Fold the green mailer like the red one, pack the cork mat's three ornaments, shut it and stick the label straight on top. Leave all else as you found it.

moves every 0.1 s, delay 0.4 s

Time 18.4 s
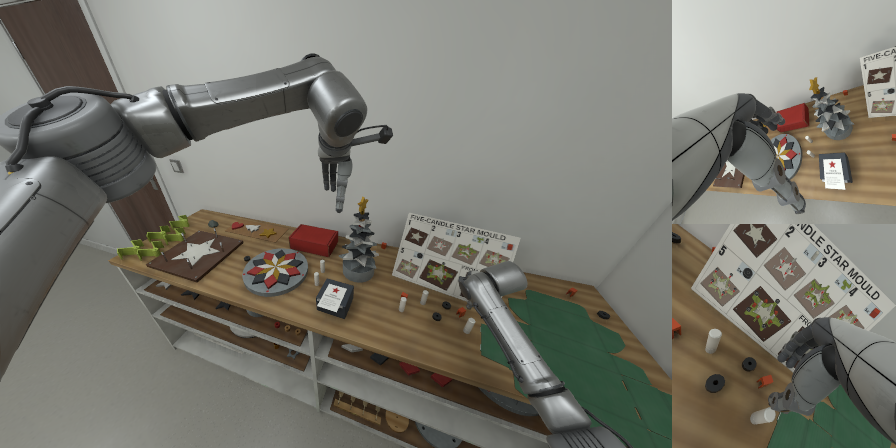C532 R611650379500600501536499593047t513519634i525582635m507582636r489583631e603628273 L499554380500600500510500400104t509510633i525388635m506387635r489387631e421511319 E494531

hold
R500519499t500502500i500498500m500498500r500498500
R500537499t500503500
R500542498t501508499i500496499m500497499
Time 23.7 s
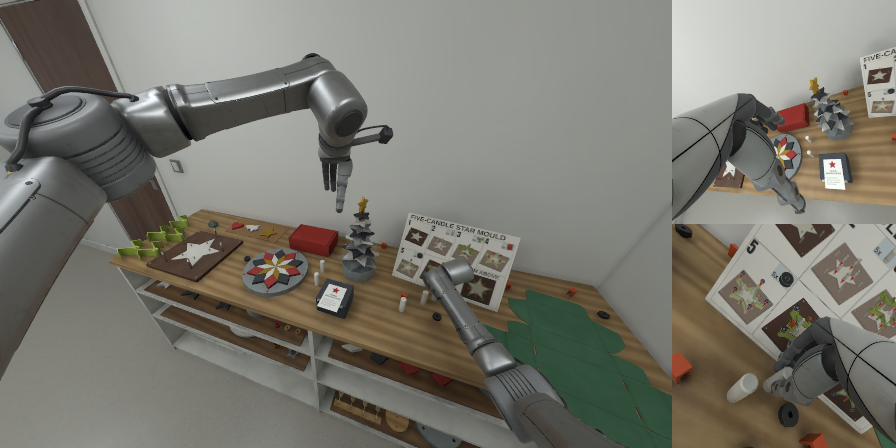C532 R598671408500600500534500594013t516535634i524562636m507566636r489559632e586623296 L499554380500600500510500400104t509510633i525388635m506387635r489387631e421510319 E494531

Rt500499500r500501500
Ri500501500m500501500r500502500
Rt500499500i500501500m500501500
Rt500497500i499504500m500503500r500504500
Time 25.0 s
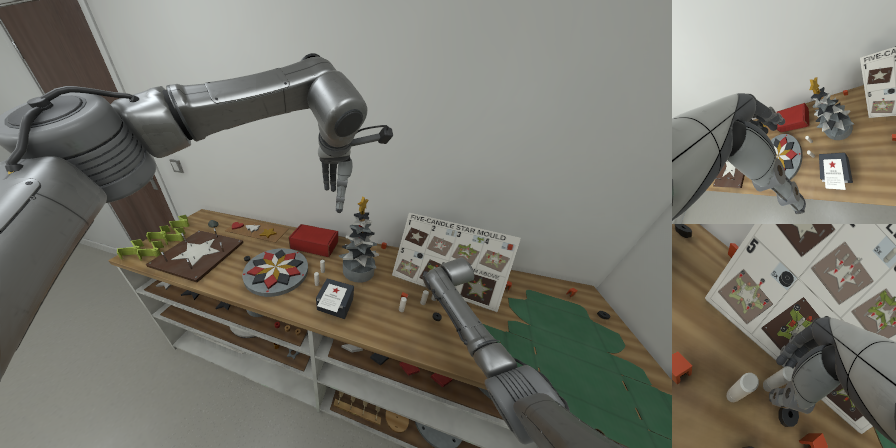C532 R598671408500600500534500594038t514523634i525577635m507578636r489576631e587623295 L499554380500600500510500400104t509510633i525388635m506387635r489387631e421511319 E494531

R499484499
R498471498500499500500r500501500e507493504
R492466494501497500500e509495500
R484470489501494500500t500499500i500501500
R472477482501489501500i500502500m500501500r500501500
R461484476502485501500i500501500
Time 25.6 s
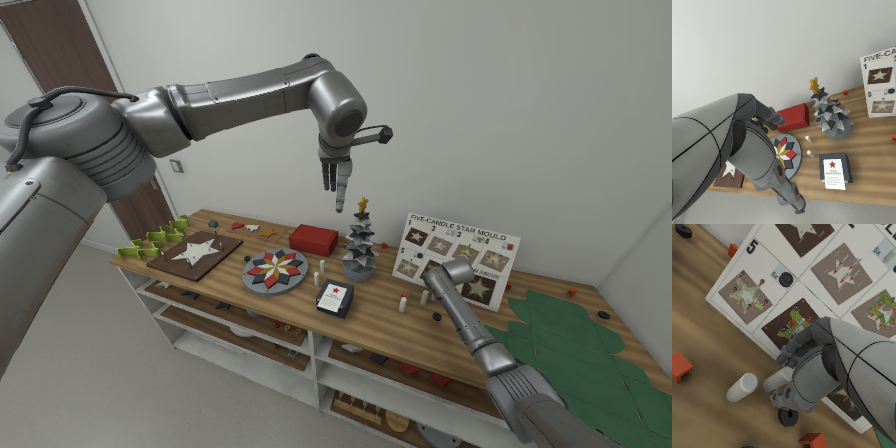C532 R598671408500600500534500594039t514523634i525578635m507578636r489578631e587623295 L499554380500600500510500400104t509510633i525388635m506387635r489387631e421511319 E494531

R456489473502483501500t500498500i500502500m500502500r500502500
R455490472502482501500t500499500i500501500m500501500r500501500
R455490472502482502500t500498500i500502500m500502500r500502500
R456490472502482502500i500501500m500501500r500501500
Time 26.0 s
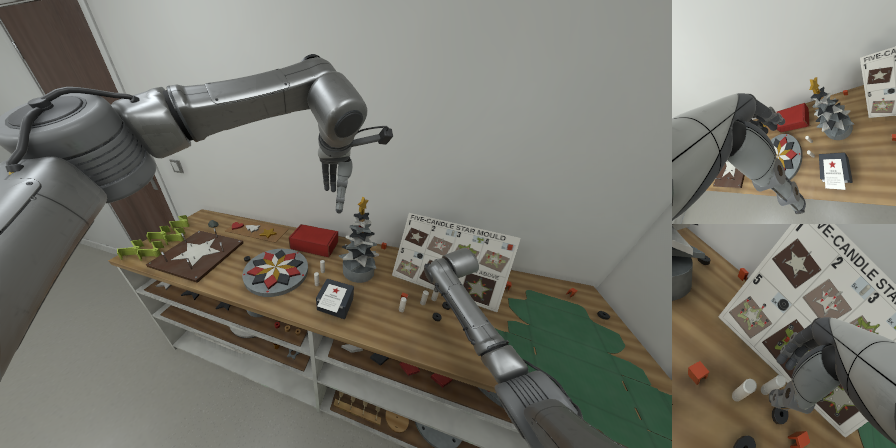C532 R591657404500600502525498597040t514523634i525579635m507579636r489580631e591624292 L499554380500600500510500400104t509510633i525388635m506387635r489387631e421511319 E494531

R456489472502482502500t500497500i500502500m499502500r500502500
R456489472502482502500t500499500i500501500m499501500r500501500
R455490472502482501500t500498500i500502500m500502500r500502500
R455489473503483501500t500499500i500501500r500501500
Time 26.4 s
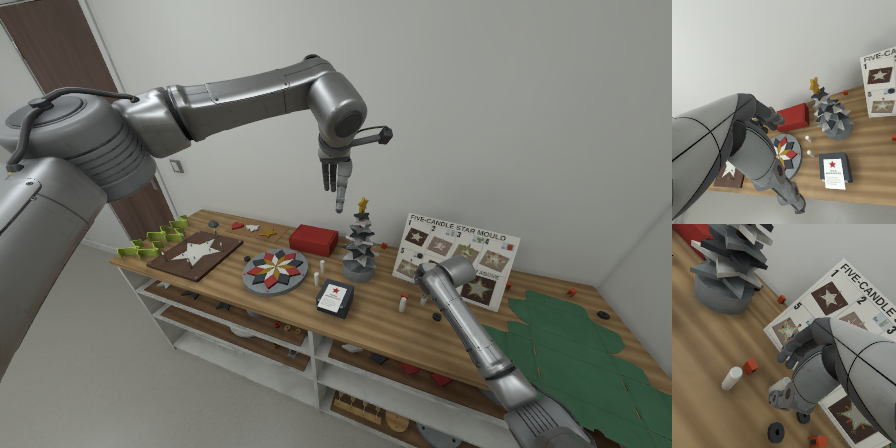C532 R573653393498600505500495600043t514521634i525581635m507580636r489581631e592629282 L499554380500600500510500400104t509510633i525388635m506387635r489387631e421511319 E494531

R455489473503483502500t500497500i500502500m500502500r500502500
R455490473502482502500t500499500i500501500m500501500r500501500
R456490473502482502500t500498500i500502500m500502500r500502500
R455489472502482502500i500501500r500501500
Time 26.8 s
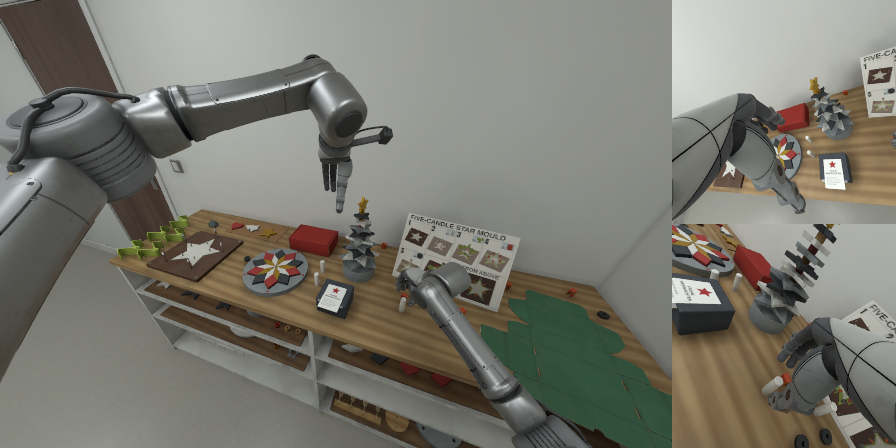C532 R555648382495600508475491596047t513520634i525582635m506582636r489583631e592632277 L499554380500600500510500400104t509510633i525388635m506387635r489387631e421511319 E494531

R455489472502482501500t500497500i500502500m500502500r500503500
R455489473502482501500t500499500i500501500m500501500r500501500
R455489473502482502500t500498500i500503500m500502500r500503500
R455489473502482502500i500501500r500501500
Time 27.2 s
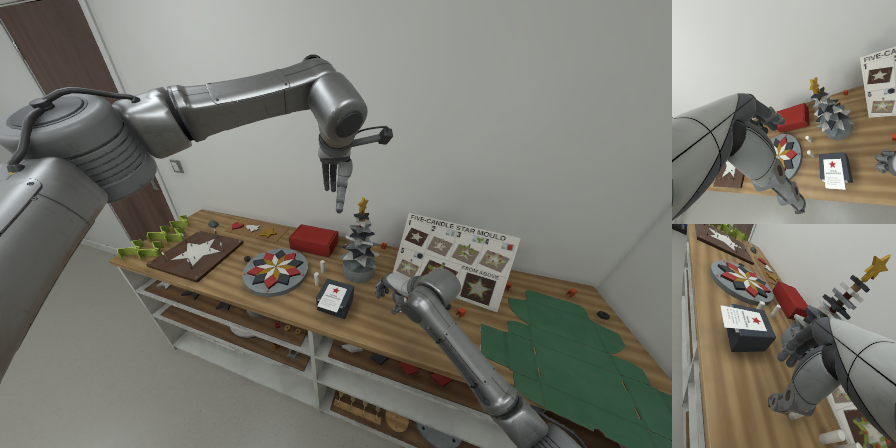C532 R536644371491599511452486586050t513518634i525584635m507584636r489585631e592634274 L499554380500600500510500400104t509510633i525388635m506387635r489387631e421511319 E494531

R455490473503482501500t500497500i500503500m500502500r500502500
R458491474502484501500
R473493483501490501500
R490497493500496501500r500501500
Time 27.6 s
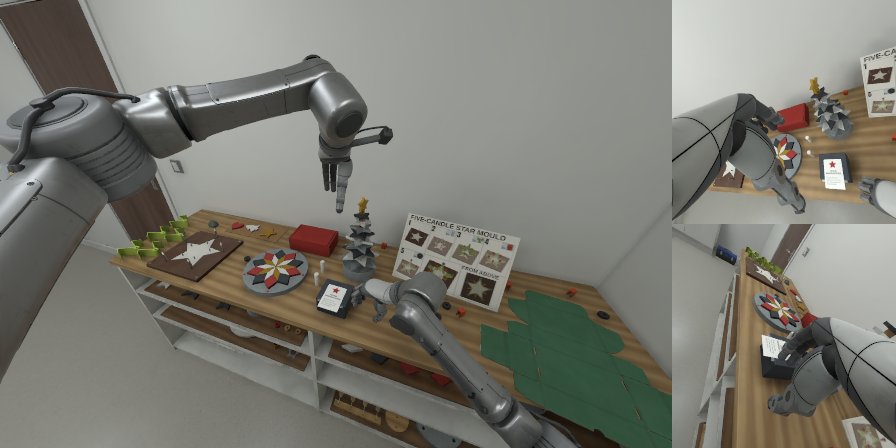C532 R517640360487598511431483571054t513516634i525586635m507586636r489587631e590634276 L499554380500600500510500400104t509510633i525388635m506387635r489387631e421511319 E494531

hold
hold
hold
hold
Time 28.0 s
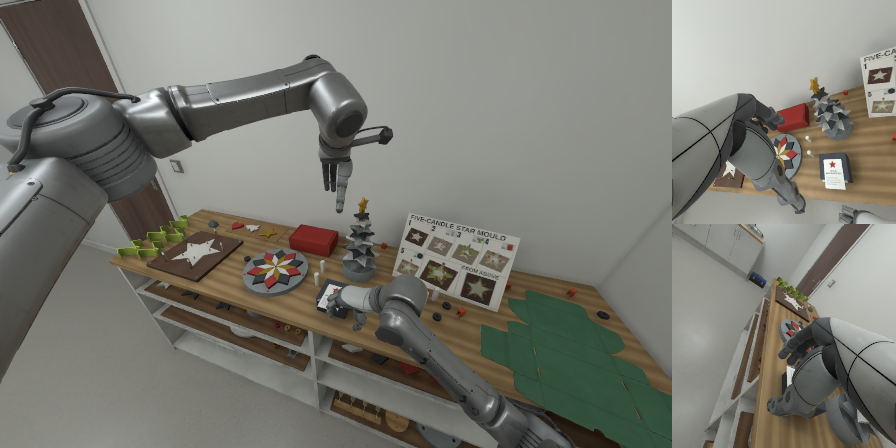C532 R502636350484598511418480554059t512513634i525589635m507588636r489589631e587633279 L499554380500600500510500400104t509510633i525388635m506387635r489387631e422511319 E494531

L499499498500500499500
R499499499 L503501496499500496500
L509504493498500492500
L517507489496500486500e494510502
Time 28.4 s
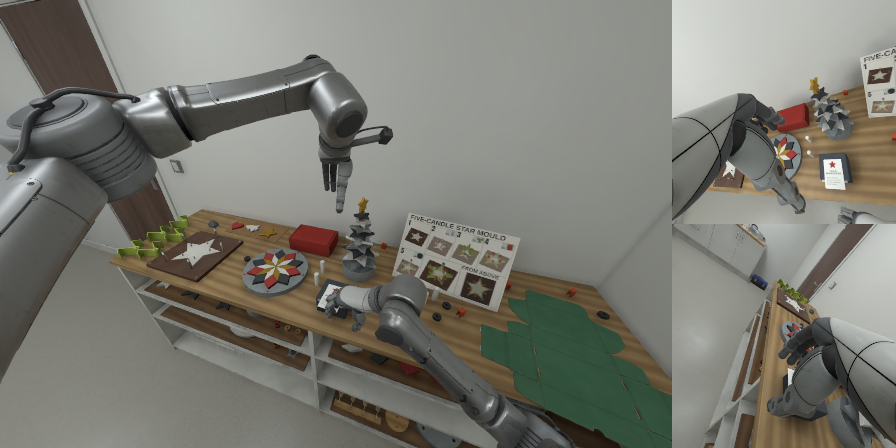C532 R501636350483598511418479553059t512513634i525589635m507588636r489589631e586633279 L499554380500600500510500400104t509510633i525388635m506387635r489387631e421511319 E494531

L524508484493499479500e490513502
L529506479490497472500e486518503
L534502473486495466500e483522503
L536495469481493460500e480526503
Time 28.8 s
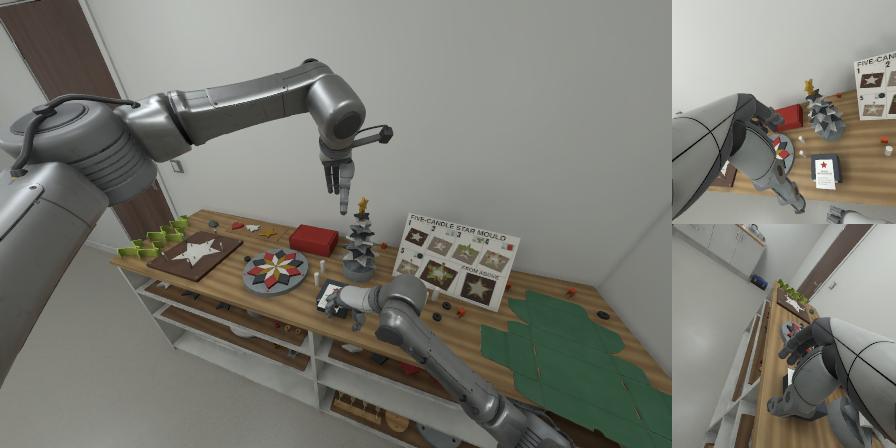C532 R501636350483598511418479553059t512513634i525589635m507588636r489589631e587633279 L502555378508600497509497401104t509510633i525388635m506387635r489387631e420512320 E494531

L535485466475490455500e477530502
L530473466469487452500e474533500
L522460470462485450500e473535498
L511450478456483448500e471539496
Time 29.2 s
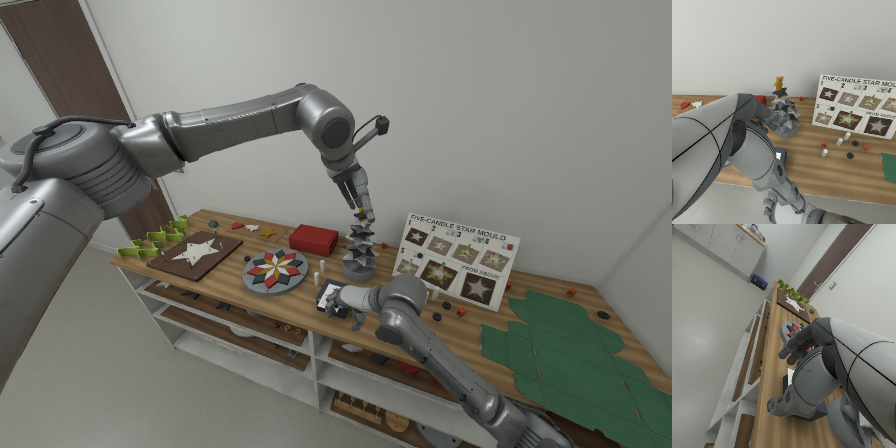C532 R501636350483598511418479553059t512513634i525589635m507588636r489589631e587633280 L518557368549586483509476403104t509510633i525388635m506387635r489387631e415518320 E494531

L496443489449481446500e471542494
L479442503442480446500e469543491
L463445518437481446500e472545490
L449455531433482445500e475547488
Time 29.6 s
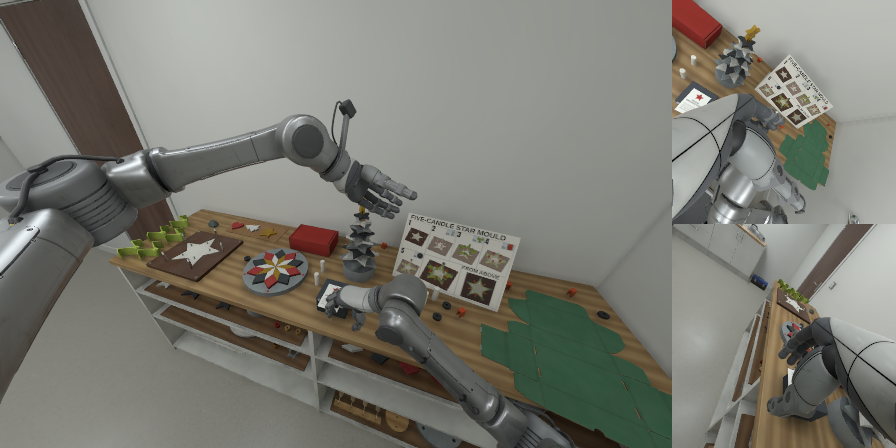C532 R501636350483598511418479553059t512513634i525589635m507588636r489589631e587633279 L531545356590532471498437422104t509510633i525388635m506387635r489387631e405529320 E494531

L437472543431483445500
L429496549430484446500
L426521549430484448500e480546482
L427546543431484451500
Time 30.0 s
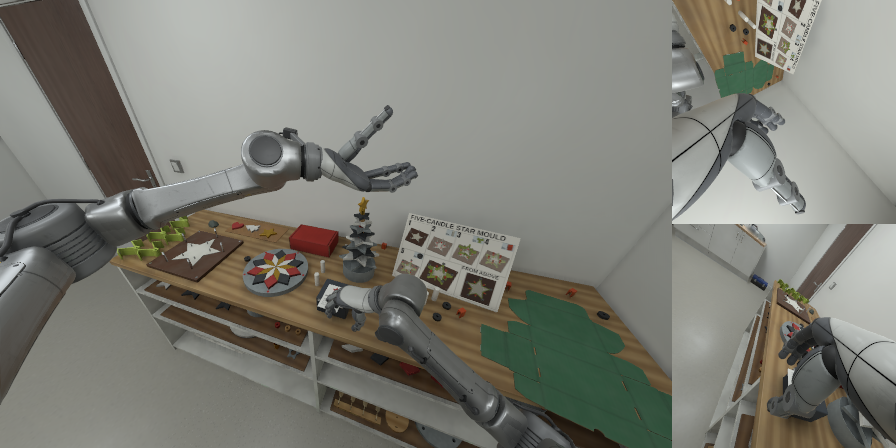C532 R501636350483598511418479553059t512513634i525589635m507588636r489589631e587633279 L521515361579442520443418490104t509510633i525388635m506387635r489387631e393544317 E494531

L432566531433483454500
L440578517437481458500
L449585502441480463500
L457587488444479468500
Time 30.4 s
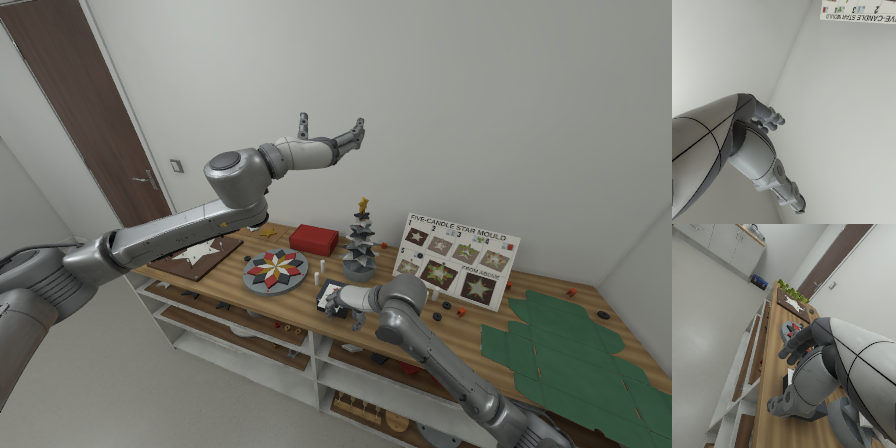C532 R501636350483598511418480553059t512513634i525589635m507588636r489589631e587633280 L490517384523464591403494522104t509510633i525388635m506387635r489387631e383560310 E494531

L465583476449479473500
L471574468454480479500
L477565464460482484500e492516483
L482554462465484488500e495515486
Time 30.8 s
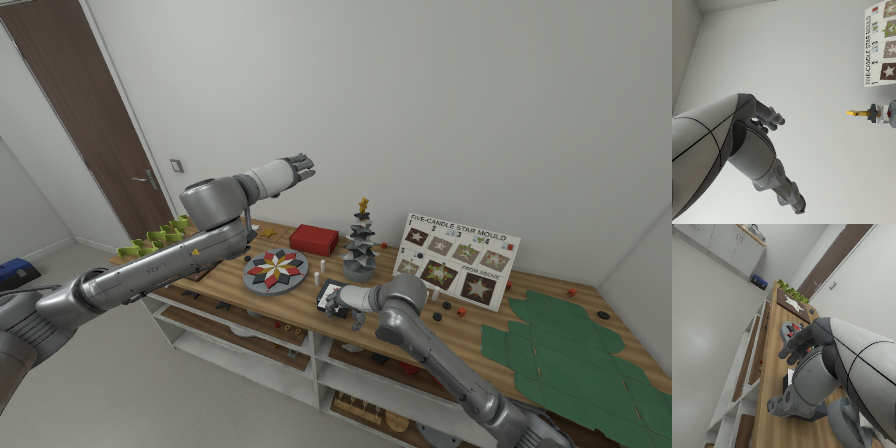C532 R501636350483598511418480553059t512513634i525589635m507588636r489589631e587633280 L465554390500547588418550473104t509510633i525388635m506387635r489387631e375574300 E494531

L486543464471486492500
L489533469477489495500
L492522477484492497500
L496513485490495498500
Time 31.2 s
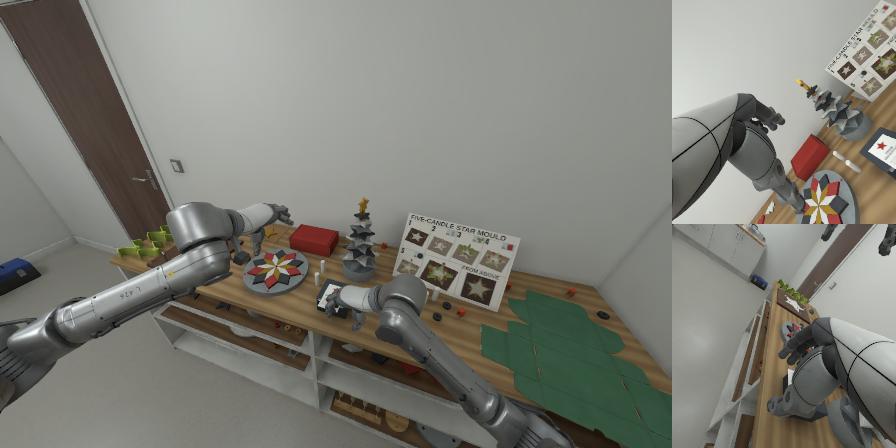C532 R501636350483598511418479553059t512513634i525589635m507588636r489589631e587633280 L453586376502590543446537425104t509510633i525388635m506387635r489387631e370583292 E494531

L499505492495497500500
hold
hold
hold
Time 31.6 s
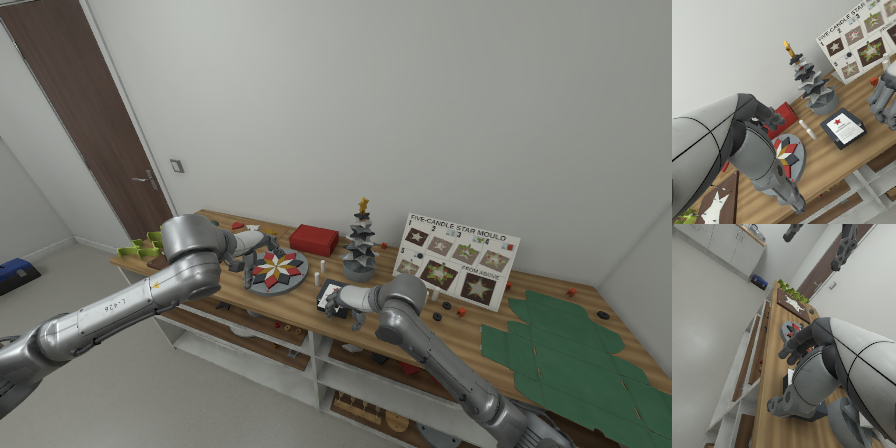C532 R501636350483598511418480553059t512513634i525589635m507588636r489589631e587633280 L449599364505598517460518410104t509510633i525388635m506387635r489387631e367586287 E494531

hold
hold
L501498498
hold
hold
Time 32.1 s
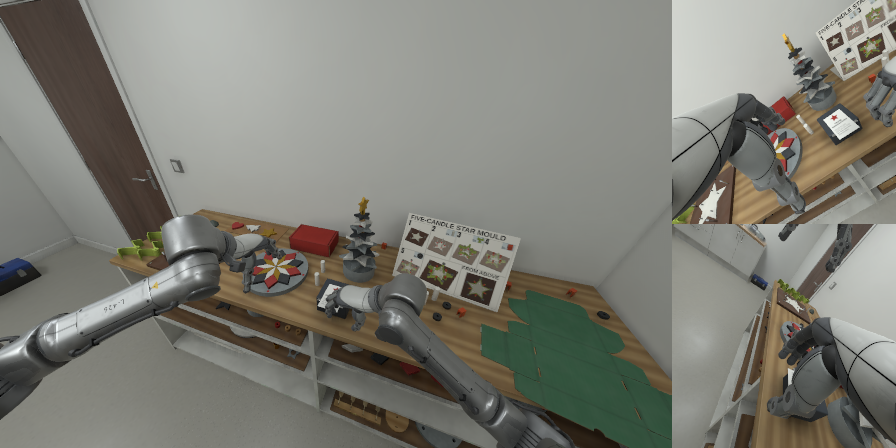C532 R501636350483598511418480553059t512513634i525589635m507588636r489589631e587633280 L448600362505599513462514409104t509510633i525388635m506387635r489387631e367586287 E494531

hold
B501500497
B504500491
B507499483
B510498474
B514498466
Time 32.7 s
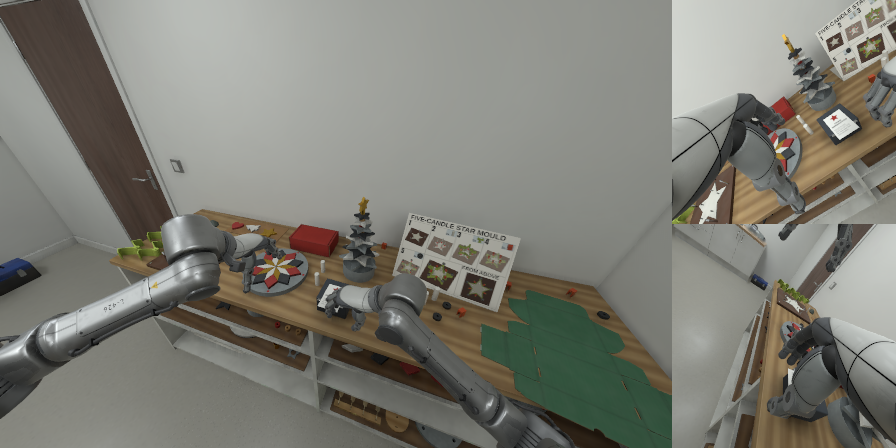C532 R501636350483598511418480553059t512513634i525589635m507588636r489589631e587633280 L448600362505599513462514409104t509510633i525388635m506387635r489387631e367586287 E494531

B517498458
B519497452
B522496445
B525496438
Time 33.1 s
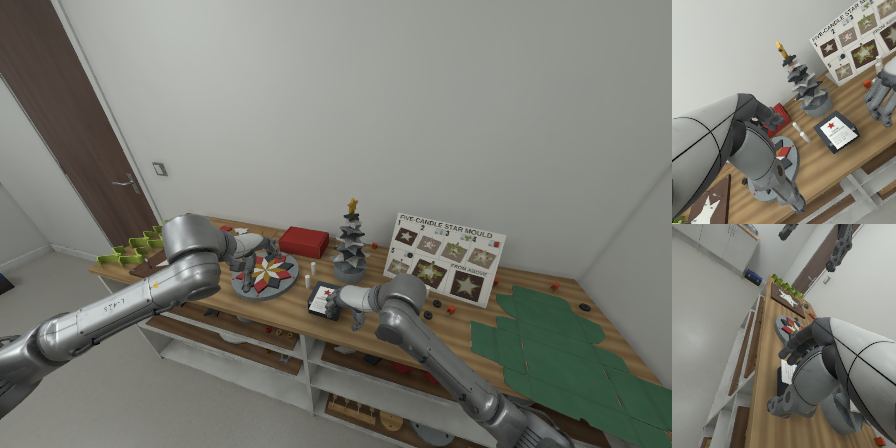C531 R502636351483598511418480553059t512513634i525589635m507588636r489589631e586633281 L448600362505599513462514409104t509510633i525388635m506387635r489387631e366586285 E494531

B527496432
B529495428
B530495424
B531494421
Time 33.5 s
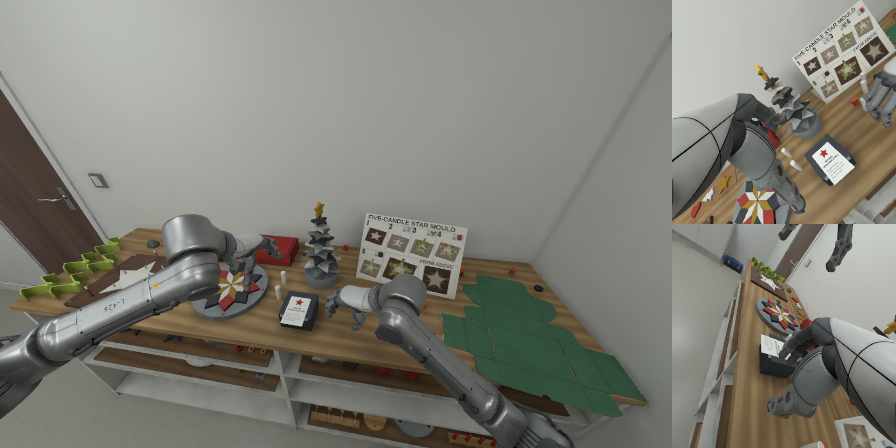C531 R502636351483598511418480553059t512513634i525589635m507588636r489589631e586633281 L449600362505599513462514409104t509510633i525388635m506387635r489387631e366586283 E494531

B532494418
B533494417
B534494416
B534494416
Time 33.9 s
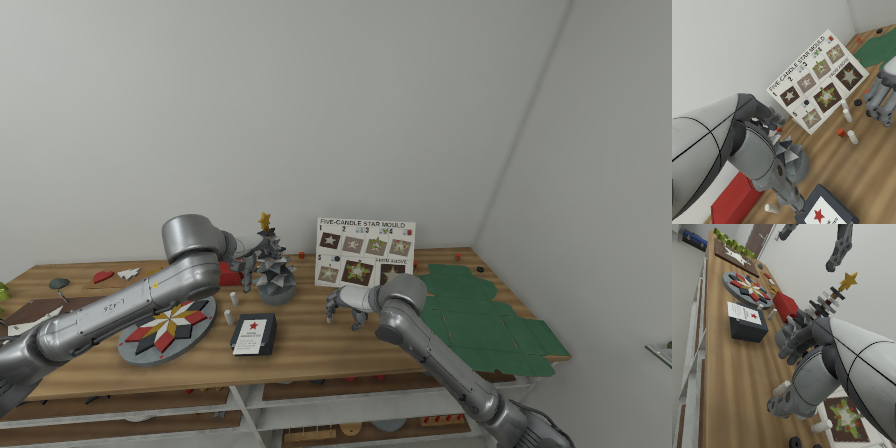C532 R502636350483598511418480553059t512513634i525589635m507588636r489589631e585633281 L449600362505599513462514409104t509510633i525388635m506387635r489387631e365586281 E494531

B533494417
B532494419
B531494422
B530495425
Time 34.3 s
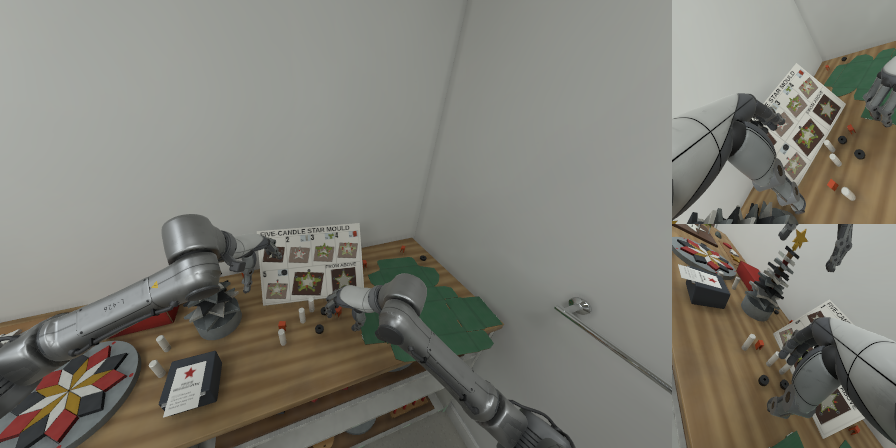C532 R502636350483598511418480553059t512513634i525589635m507588636r489589631e585633281 L449600362505599513462514409104t509510633i525388635m506387635r489387631e365586281 E494531

B528495429
B526496434
B524496441
B521497447
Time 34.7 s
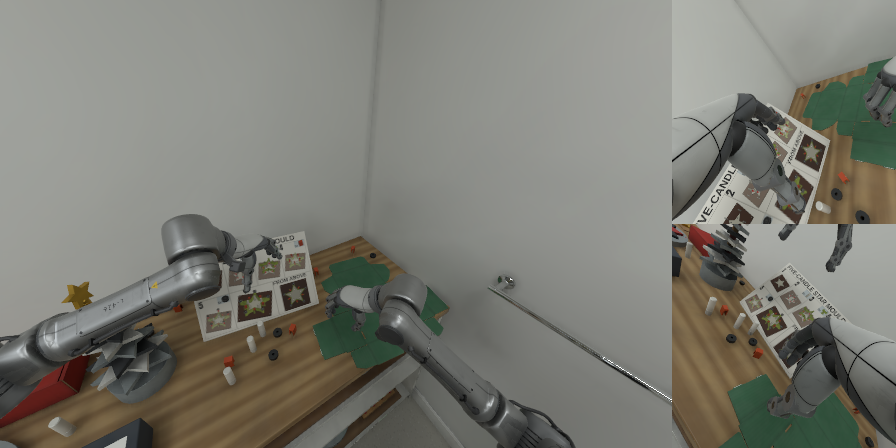C532 R502636350483598511418480553059t512513634i525589635m507588636r489589631e585633280 L448600362505599513462514409104t509510633i525388635m506387635r489387631e365586281 E494531

B518497453
B515498461
B513498469
L500499498 B510499477
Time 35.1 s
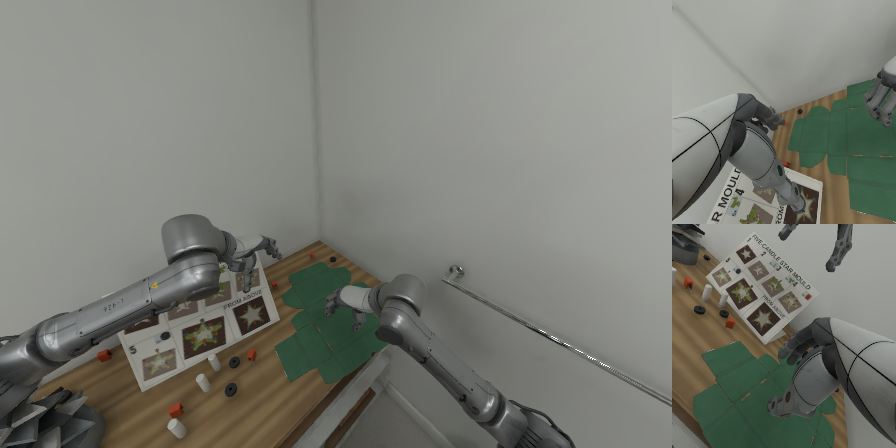C532 R501636350483598511418480553059t512513634i525589635m507588636r489589631e586633280 L448600362505599513462514409104t509510633i525388635m506387635r489387631e365586282 E494531

B506499485
hold
hold
hold
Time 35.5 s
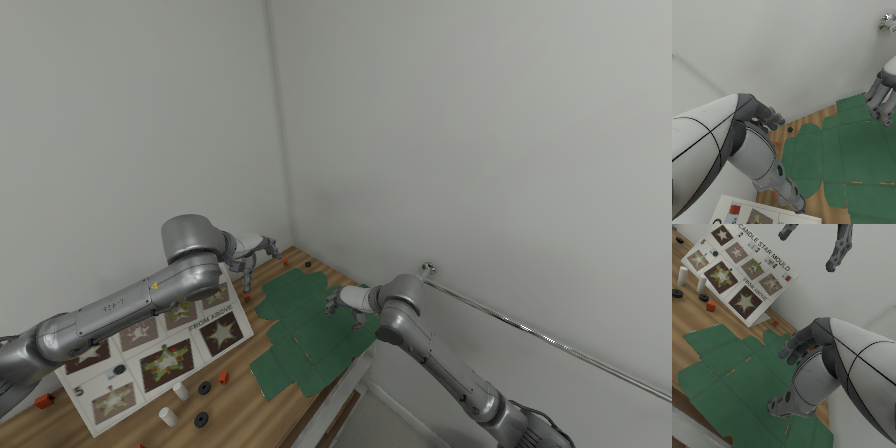C532 R501636350483598511418479553059t512513634i525589635m507588636r489589631e586633280 L448600362505599513462514409104t509510633i525388635m506387635r489387631e366586285 E494531

hold
hold
hold
hold
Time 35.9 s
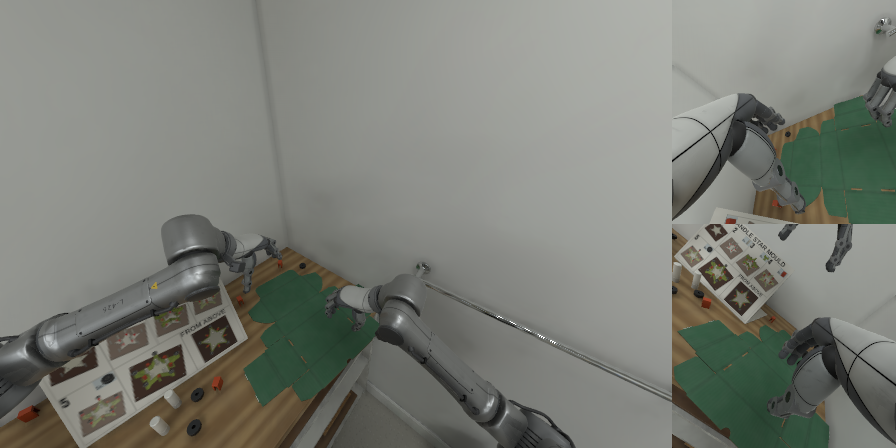C532 R501636350483598511418479553059t512513634i525589635m507588636r489589631e587633280 L448600362505599513462514409104t509510633i525388635m506387635r489387631e367586287 E494531

hold
hold
hold
E500501
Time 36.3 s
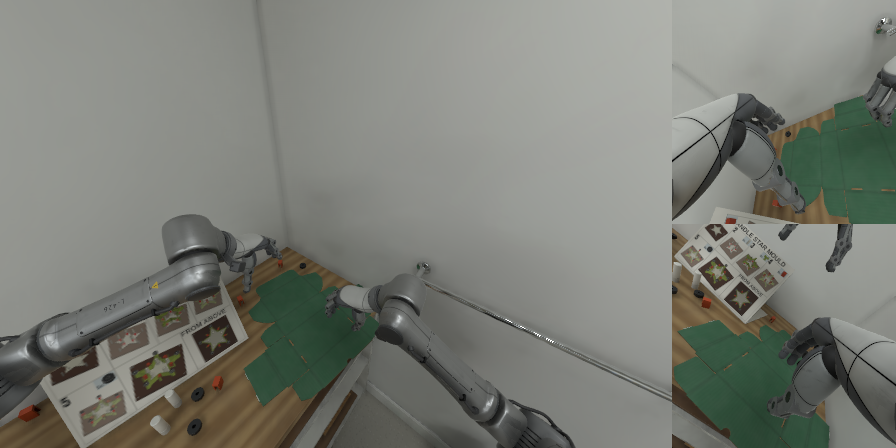C532 R501636350483598511418480553059t512513634i525589635m507588636r489589631e587633280 L448600362505599513462514409104t509510633i525388635m506387635r489387631e367586286 E494531

E506516
E516541
E525566
E528574
E522559
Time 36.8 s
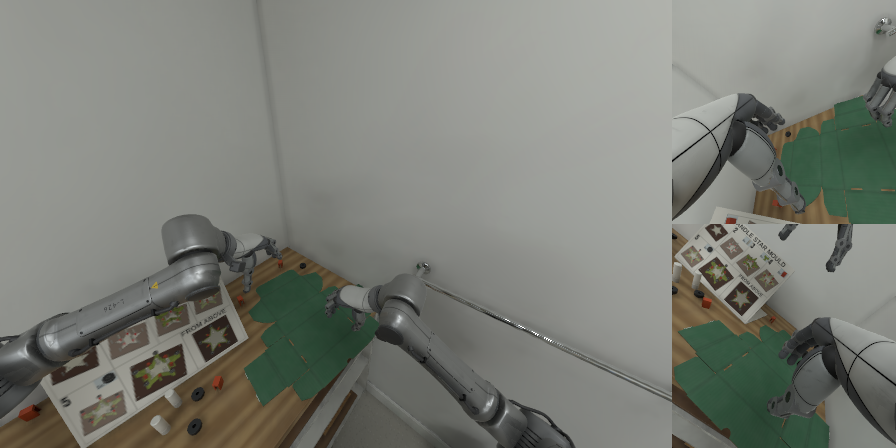C532 R501636350483598511418480553059t512513634i525589635m507588636r489589631e587633280 L448600362505599513462514409104t509510633i525388635m506387635r489387631e367586287 E494532

hold
hold
hold
hold
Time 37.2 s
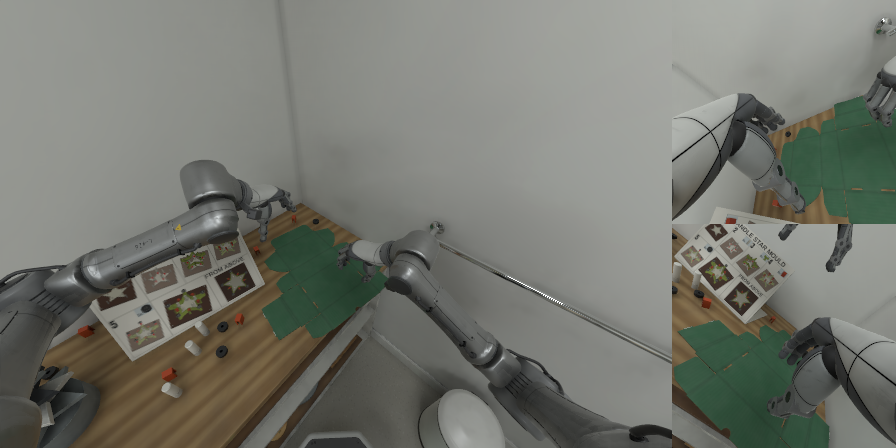C544 R511632353484598512423480560059t512513634i525589635m507588636r489589631e591629275 L460596368506599512455514412104t509510633i525388635m506387635r489387631e372581300 E499544

hold
hold
hold
Li499500500m500502500
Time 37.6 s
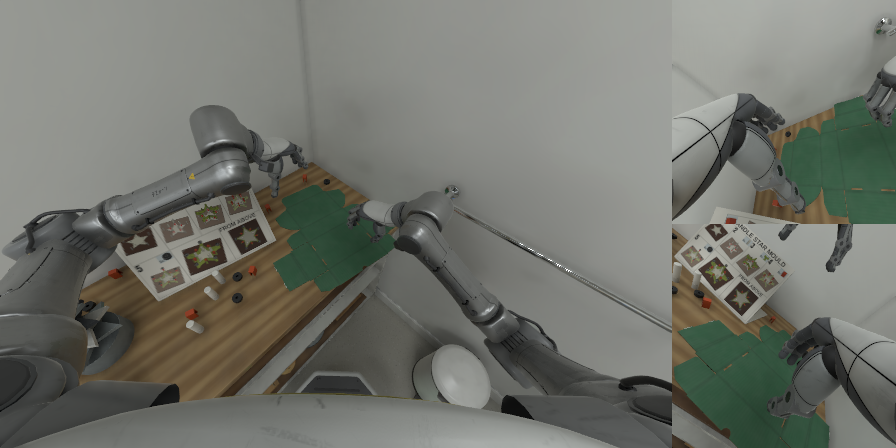C551 R517630354484598513425480563059t512513634i525589635m507588636r489589631e593627273 L466594372507599512451514414104t509510633i525388635m506387635r489387631e375579307 E502551

Li497500500m499521498r499511501
Li494500500m498547484r499545493
Li493500500m500558458r500563468
Lm501541454r501553444
Lm502517468r502524450
hold
Lm500501493
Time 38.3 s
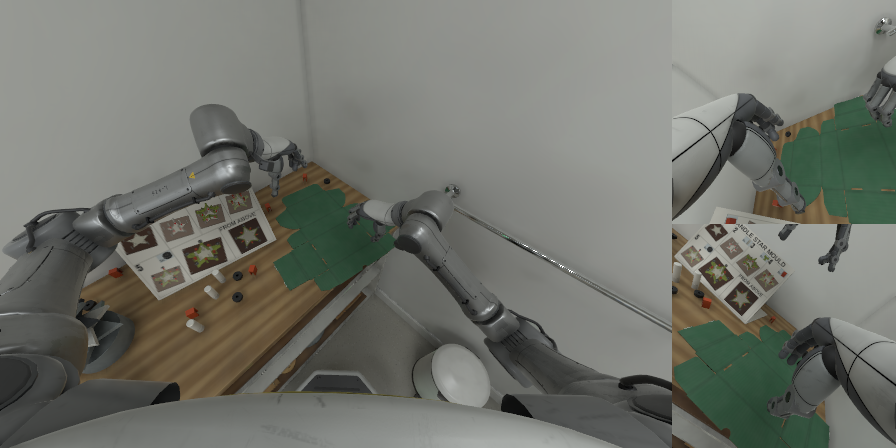C551 R517630354484598513425480563059t512513634i525589635m507588636r489589631e593627273 L466593372507599512451514414088t509510633i520388635m505425626r487419629e375579308 E502551

Lm500500495r500499498
Rt500499500i499501500m500499499
Rt499494501i497508502m499485493r499492498
Rt498486501i495516501m499467476r499474487
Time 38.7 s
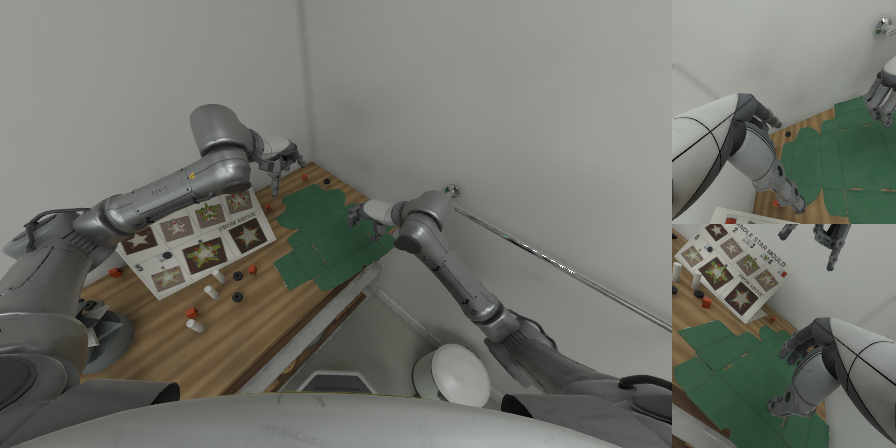C551 R517630354484598513425480563059t512513634i525589635m507588636r489589631e593627273 L466593372507599512451514414073t509510633i517389635m507453585r489457573e375579308 E502551

Rt497481499i494519499m500464457r500457463
Rt498484498i494514497m501477456r501465449
Ri498507498m501492472r502483460
Ri498502499
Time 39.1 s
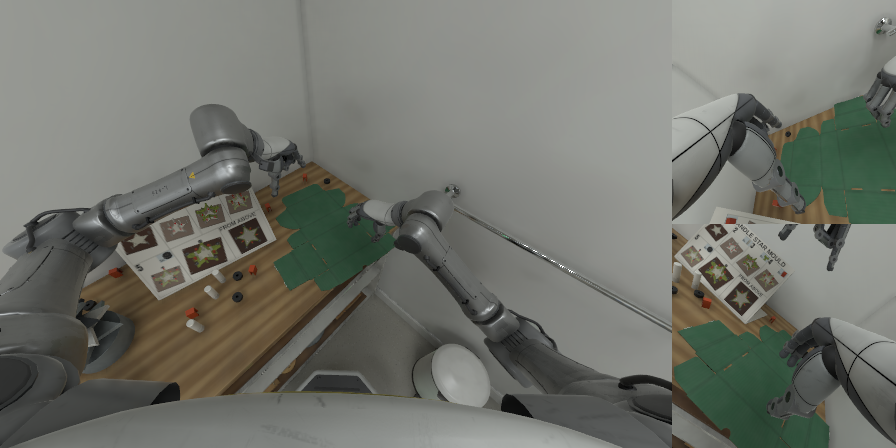C551 R517630354484598513425480563061t512509635i523595637m506578631r488584630e593627273 L466593372507599512451514414073t509510633i517389635m507453581r489456572e375579308 E502551

Ri499501500m500500496r500499493
Rm500500498r500501495
hold
Rt500502500i500499500 Lt500497501i499501500
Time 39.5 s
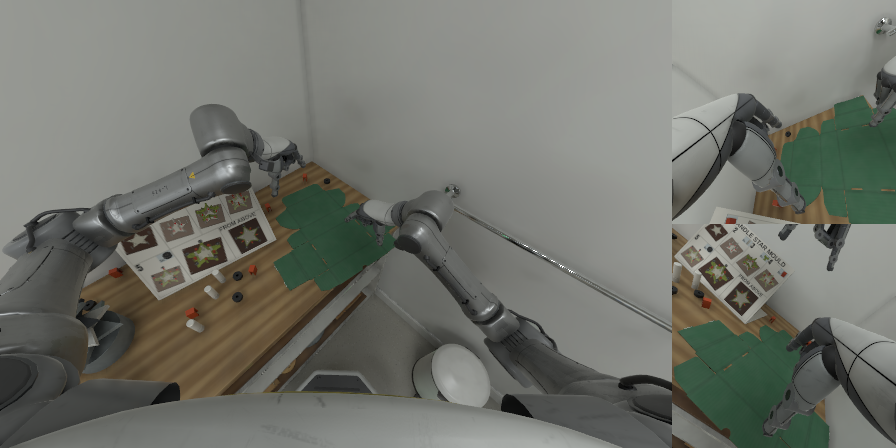C551 R517630354484598513425480563073t509490633i518612634m507547583r489543577e593627273 L466593372507599512451514414073t509510633i517389635m507453581r489456572e375579308 E502551

R502505499t501506501i500497501 L503510503499502500500t501494501i499504501
R504513498t502508500i500494500 L506524509498505500500t502491500i500507500
R505518498t502510500i500493500 L508533513498507500500t502490500i500507500
R506519499t502510500i500491499 L509534514498507500500t500495501i500503501m500500499r500500499
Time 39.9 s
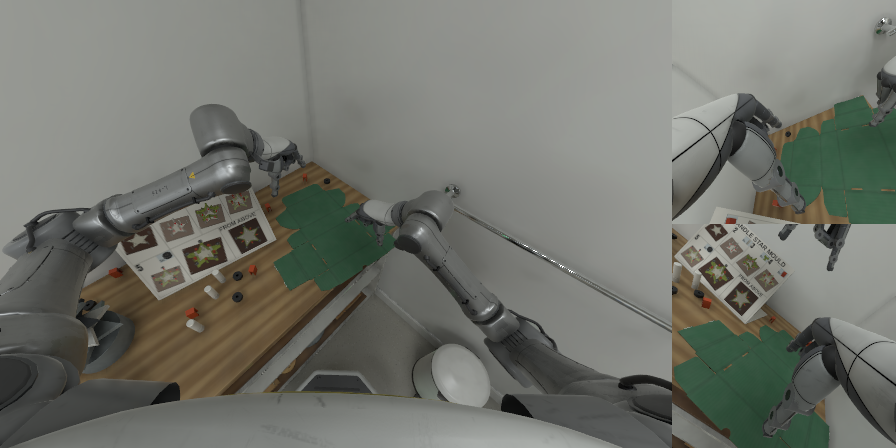C551 R517630354484598513425480563072t509490633i516611635m507547581r489544571e593627273 L466593372507599512451514414073t509510633i517389635m507453581r489456572e375579308 E502551

R506518499t502510498i500491499 L509535514498507500500t500499500i500498499r500501500
R506518498t502510494i499490495 L508534514498507500500t500498500i500501499
R505518498t503510491i500490492 L508534513498507500500t500499499i500500498
R505518498t502507493i500490490 L508534514498507500500t500498500i500502500m500500501
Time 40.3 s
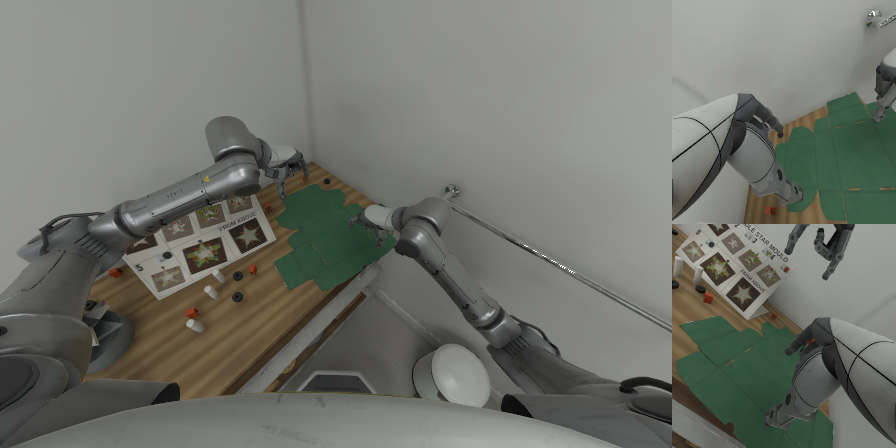C551 R518635354484598513425480563057t511501634i517602636m507547581r489544571e593628270 L468604376507599508444511418057t510499634i516399636m507453580r489456572e377583308 E502551

R506519498t501505495i500496495 L509535513498507500500t500489500i500512501m500500499r500499499
R506518498t501503498i500499499 L509534514498506500500t500501500i500501500m500500501r500499500
R505518498t500509500i501492499m500500498r500500499 L509534514498507500500t500502500i500499500
R504517498t500499501i500498498m500500499r500499500 L508533514498507500500m500500501
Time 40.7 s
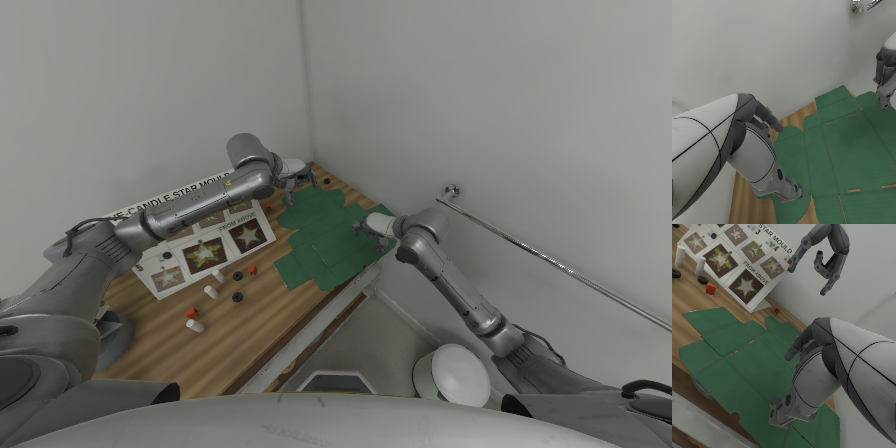C551 R520643354484598513425480563036t513515626i516587629m507547581r489544571e595629266 L472619383508600504436508424055t511497634i516399635m507453580r489457572e382588309 E502551

R503516499t500500499i500500499 L508534513498507500500i500499500
R503515499t500498498i500503499m500500501r500500501 L509534513498506500500
R503515499t500500498i500501499 L508533513498506500500
R503515499 L507532513498506501500
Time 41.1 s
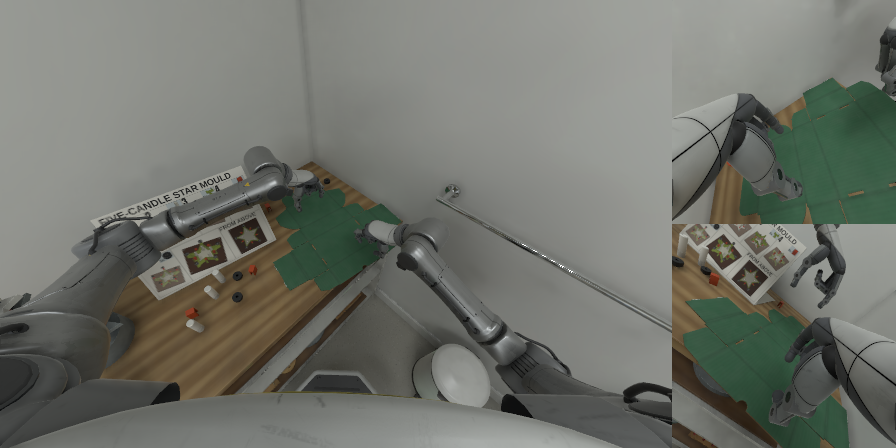C551 R522651353484598513425480563029t514519624i517583626m507547580r489544571e595630261 L475633388507600499429505430052t511496634i516402636m507453580r489456571e388591311 E502551

R501513499 L507531511498505501500
R500512499 L507529509499504500500
R500511499e494504496 L505529506500503500500
R500511499e494504496 L503527503500502500500
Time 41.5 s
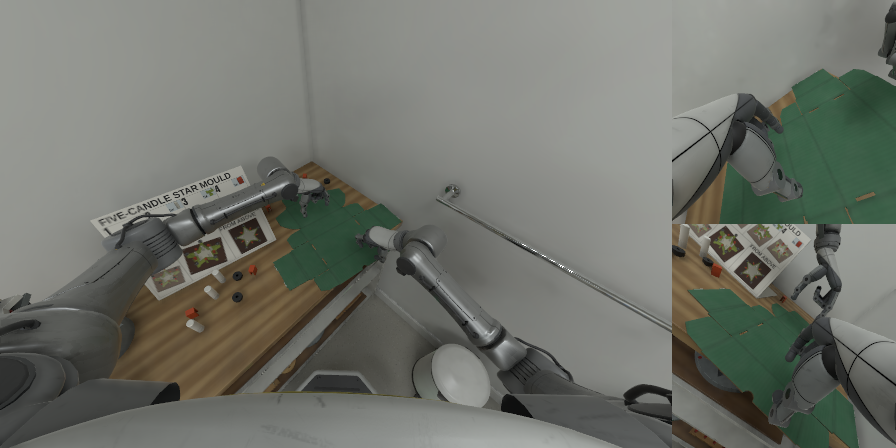C551 R524659353484598513425480563029t515519622i517582623m507547580r489544572e596631259 L479650395507600494422502438053t511497634i516401636m507453581r489456571e397593316 E502551

R500511499e496502498 L502525501
R499511499e497501499 L502523501
R499512500e497501500 L502518500
R500511500e498501500 L500513499
